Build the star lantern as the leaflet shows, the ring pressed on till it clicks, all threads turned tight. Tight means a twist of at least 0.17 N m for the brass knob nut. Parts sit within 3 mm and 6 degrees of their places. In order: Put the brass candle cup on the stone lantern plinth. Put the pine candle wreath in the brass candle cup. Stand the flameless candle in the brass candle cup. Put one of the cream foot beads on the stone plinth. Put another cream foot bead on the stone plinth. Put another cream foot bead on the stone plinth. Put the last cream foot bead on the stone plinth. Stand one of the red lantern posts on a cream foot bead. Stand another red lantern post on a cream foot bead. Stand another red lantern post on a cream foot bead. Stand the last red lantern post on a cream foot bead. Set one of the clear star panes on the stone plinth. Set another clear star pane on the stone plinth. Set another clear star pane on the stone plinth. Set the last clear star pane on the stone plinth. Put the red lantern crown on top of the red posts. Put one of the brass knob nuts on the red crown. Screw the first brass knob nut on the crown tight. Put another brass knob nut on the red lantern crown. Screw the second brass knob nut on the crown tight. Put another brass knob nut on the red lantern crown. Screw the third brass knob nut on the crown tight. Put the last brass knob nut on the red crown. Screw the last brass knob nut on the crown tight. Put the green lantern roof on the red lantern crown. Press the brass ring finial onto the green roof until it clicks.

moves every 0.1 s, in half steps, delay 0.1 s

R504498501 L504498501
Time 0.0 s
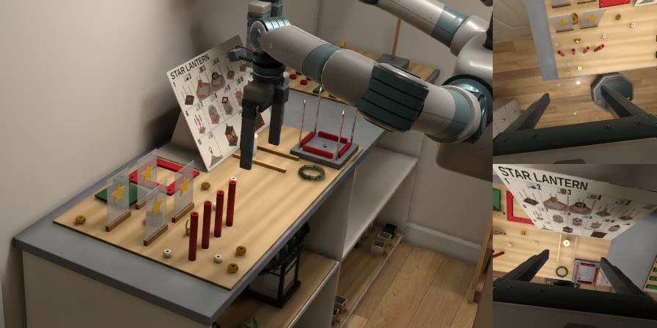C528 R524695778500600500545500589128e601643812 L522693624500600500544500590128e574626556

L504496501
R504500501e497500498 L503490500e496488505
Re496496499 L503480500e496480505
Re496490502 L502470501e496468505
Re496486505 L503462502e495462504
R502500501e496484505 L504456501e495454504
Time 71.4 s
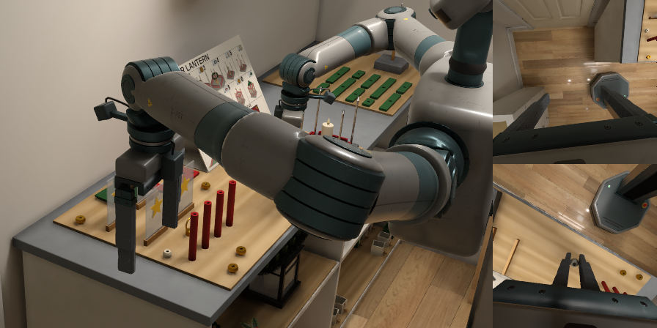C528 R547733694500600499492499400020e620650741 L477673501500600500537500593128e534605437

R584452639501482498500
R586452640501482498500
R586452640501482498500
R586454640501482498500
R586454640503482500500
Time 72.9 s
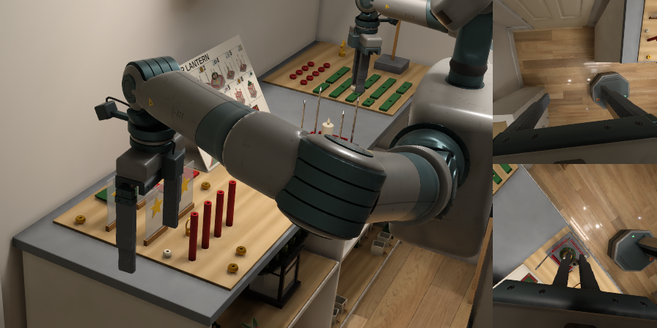C528 R598713781500600499529499404020e668648733 L477673501500600500537500593128e534605437

R515526527
R505520506
R501516498
hold
R500504497
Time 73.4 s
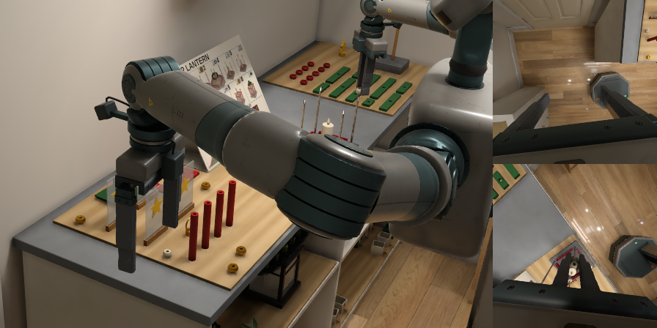C528 R601718786501600500531500405020e668648733 L477673501500600500537500593128e534605437

hold
hold
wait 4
R501498496
hold
hold
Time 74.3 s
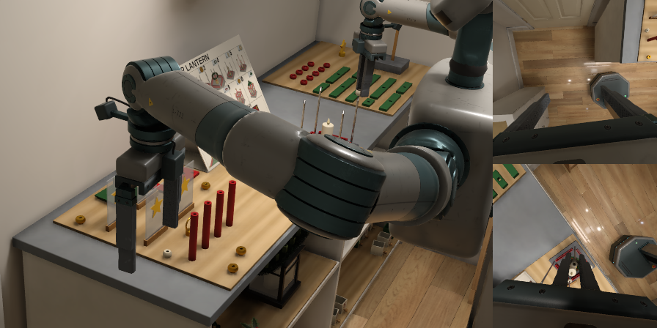C528 R601719786500600500531500405020e668648733 L477673501500600500537500593128e534605437

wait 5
R501498496
hold
R502500497
R501504498
R501508498
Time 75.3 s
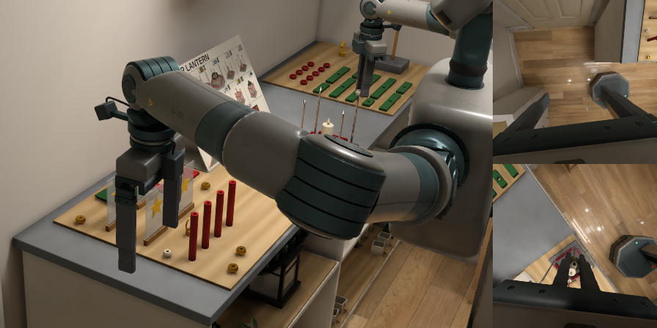C528 R601719786500600500531500405020e668648733 L477673501500600500537500593128e534605437

R501510498
R501510498
hold
hold
hold
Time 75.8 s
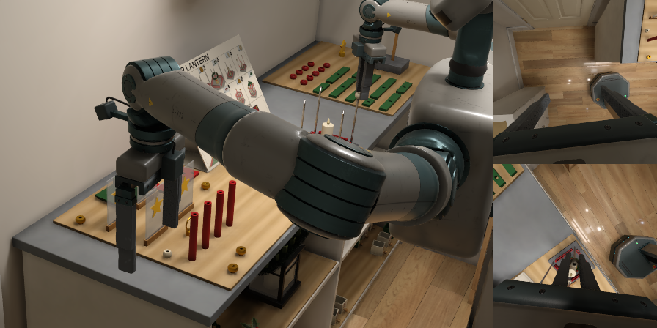C528 R601721786500600500531500405020e668648733 L477673501500600500537500593128e534605437

hold
R502508497
R502520497
R501536498498500503500
R501544498495500509500
R498552499495500516500
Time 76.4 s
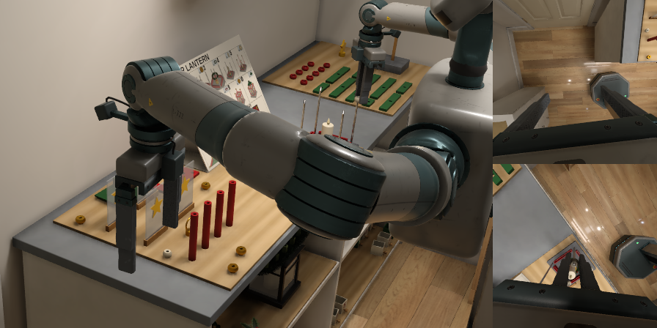C528 R601726785499600499531499405020e667649733 L477673501500600500537500593128e534605437

R501558498495500519500
R501562498494500521500
R500562497494500521500
R500566497494500518500
R500568497496500515500
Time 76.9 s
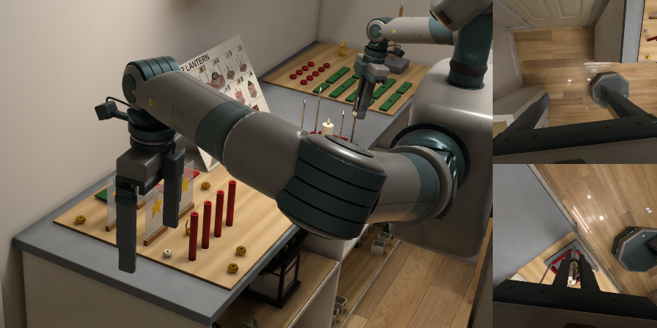C528 R601741785485599494532499405020e669649732 L477673501500600500537500593128e534605437

R501576498
R501578498
R501572498
R501560498
R501544498
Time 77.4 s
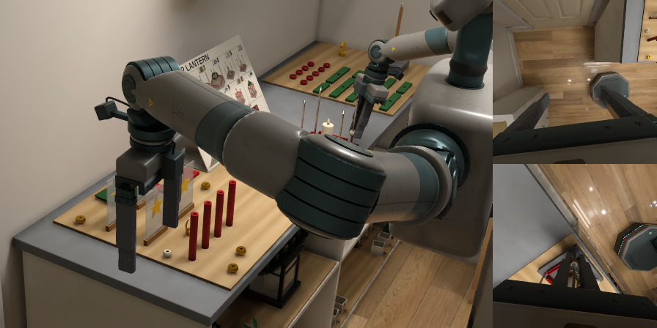C528 R601755785482598493532499405020e665651734 L477673501500600500537500593128e534605437

R502530497
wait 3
R501498498
hold
hold
R501498498500500500510
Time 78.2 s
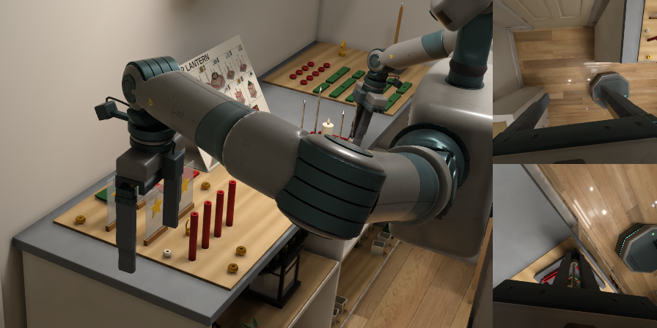C528 R601759785482598493532499405020e663651735 L477673501500600500537500593128e534605437

R501498498500500500509
hold
hold
R501480498
R501450498
R501408498
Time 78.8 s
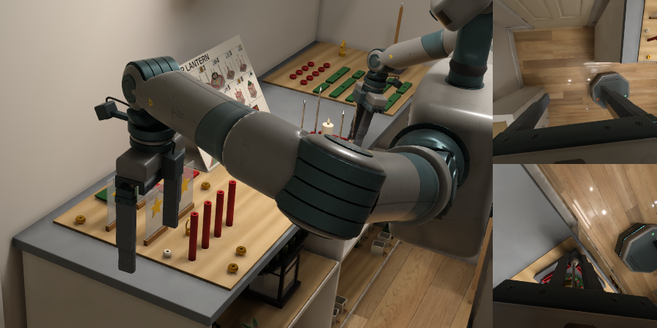C528 R601758785482598493532499405029e664651734 L477673501500600500537500593128e534605437

R501372498
R501346498
R501334498
R498332496500502500500
R495334491e519494492
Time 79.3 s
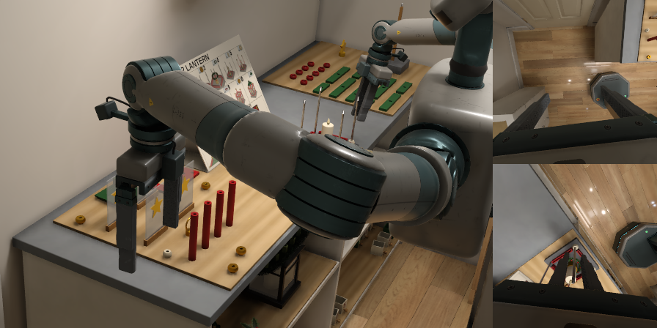C528 R601731785482598494531500405029e673647731 L477673501500600500537500593128e534605437

R474364465500510500500e512500494
R444416429499520502500
R417468395499530502500
R402498375499536502500
R397510369499538502504
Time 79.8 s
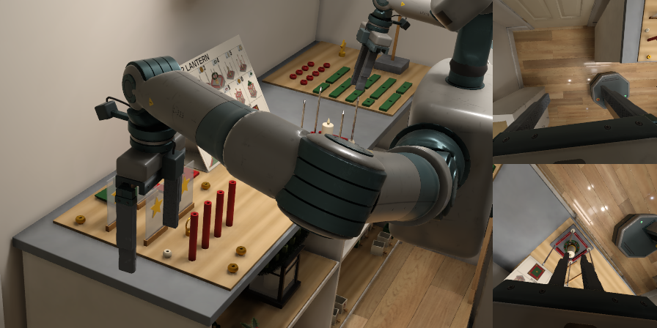C528 R591710774481598496520500402029e675647730 L477673501500600500537500593128e534605437

R395512368498540503500
R395514368499540504500
R395514368499540504500
R396514366499538504500
R395514368499538504500
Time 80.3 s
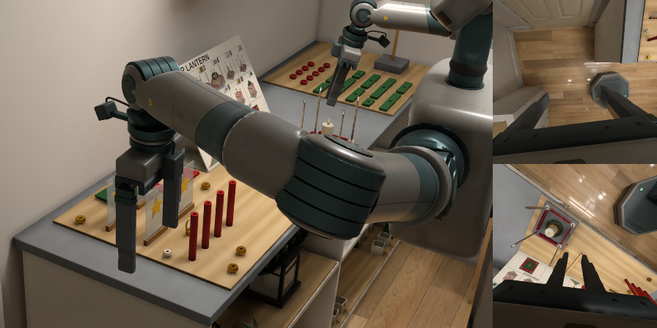C528 R569713747479598503491501400033e666647734 L477673501500600500537500593128e534605437

R397514369499538504500
R398514370498540503500e373516536
R398512370499540504500e356514532
R398512370499540504500e338512523
R398514370500538503500e325512516
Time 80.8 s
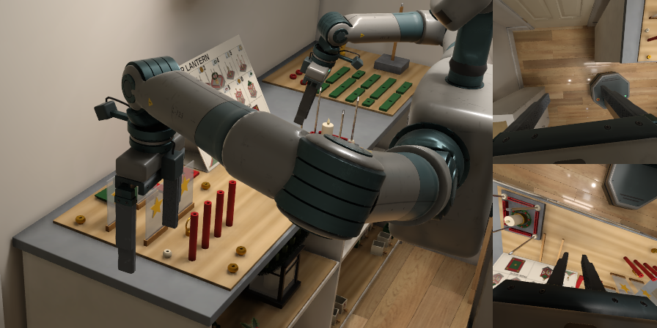C528 R548717721479597509464500407033e640650741 L477673501500600500537500593128e534605437

R398512370500538503500
R398512370500538503500
R398514370500540503500
R400514371500540503500
R400514371500540503500e301522439
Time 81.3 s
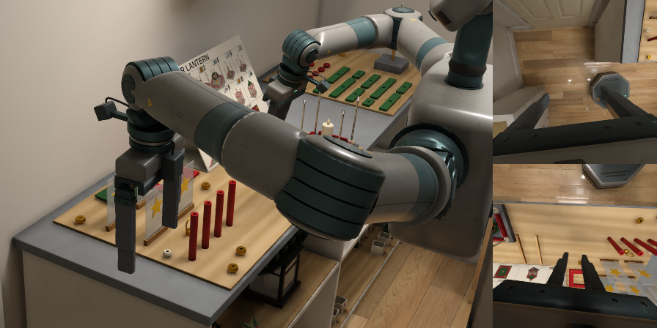C528 R526720694481597515440500420033e600654738 L477673501500600500537500593128e534605437

R400512371502540504500e307522423
R400512371502540504500e315518409
R400512371502538504500e324520394
R400514371502538501500e338518386
R400514371502538501500
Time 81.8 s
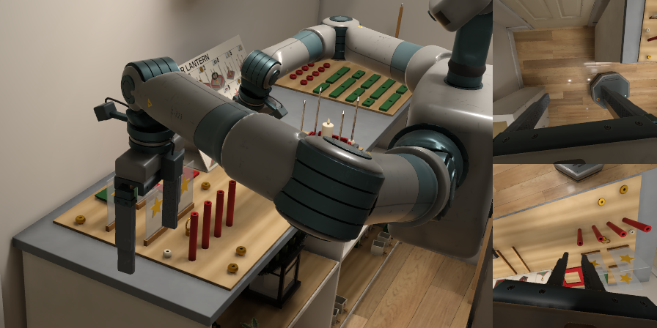C528 R504723668484596521420500440033e562658720 L477673500500600500537500593128e534605437

R403514371502538501500
R403512371502538504500e373492361
R403512371502538504500e385484355
R408526383502536504500e404496359
R423554400502530504500e427526372
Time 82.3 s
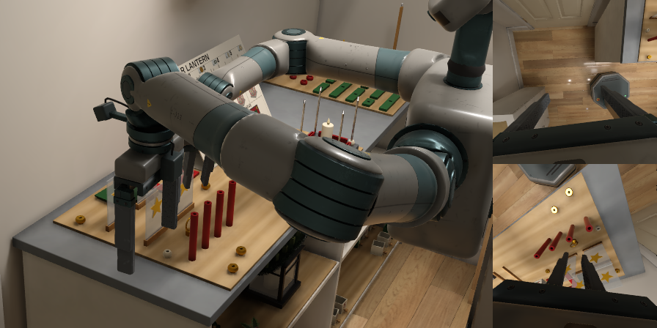C528 R483726641491596527407501464033e535658691 L477673500500600500537500593128e534605437

R446590430500522503500
R469620461
R490622487
R500602500
R504568505
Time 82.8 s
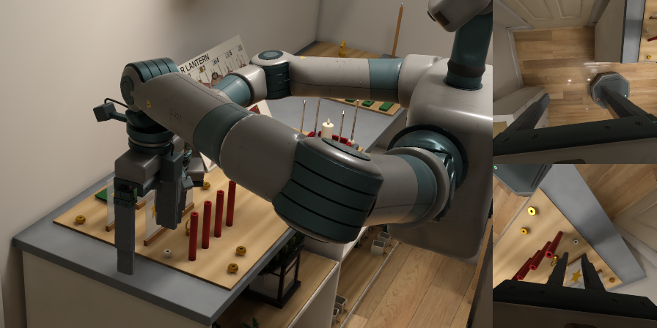C528 R474746629494596528403501476033e530670677 L477673500500600500537500593128e534605437

R502534504
hold
hold
hold
hold
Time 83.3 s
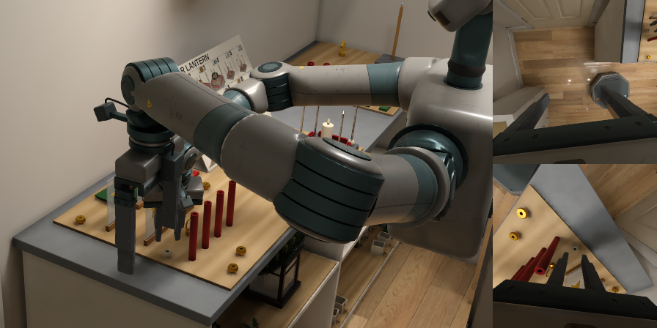C528 R474752629493596528403500476033e530673677 L477673500500600500537500593128e534605437

hold
hold
hold
hold
R503498502
R505498504
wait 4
